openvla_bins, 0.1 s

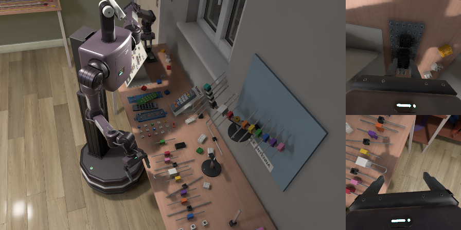R -175 305 1533, 26 86 43, -70 48 -53, 110. L -201 -553 2380, 2 85 53, 92 -23 33, 30. Base. Camera 1448, 9 -68 -73

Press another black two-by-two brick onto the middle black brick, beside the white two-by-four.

128 128 128 128 128 128 255 128 132 131 128 128 128 47 128 128 128
